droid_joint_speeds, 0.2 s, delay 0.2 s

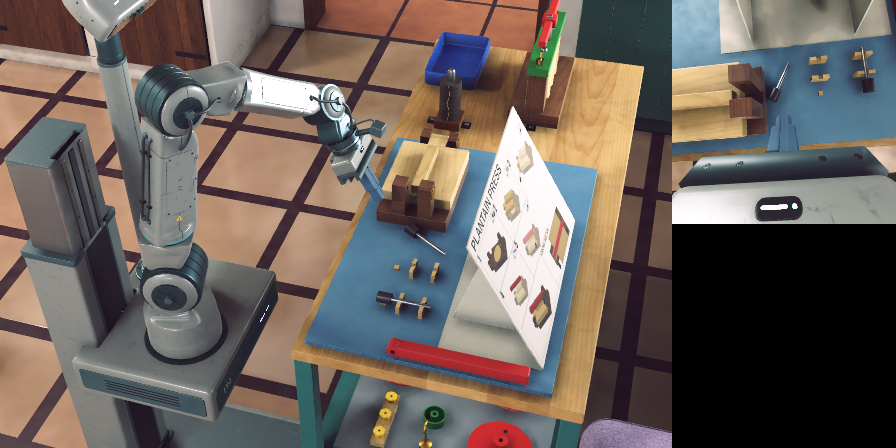R joints -15 3 43 121 -36 47 81, 368 306 124, 48 0 -88, -1 -100 -1, 0. Torso joints 351. Base. Camera 813 -1171 1398, -26 71 -66, 95 31 -4

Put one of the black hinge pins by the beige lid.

[0.07, 0.06, -0.03, -0.13, 0.32, 0.19, -0.16, 0.67, 0.000, 0.000, 0.000, 0.00]
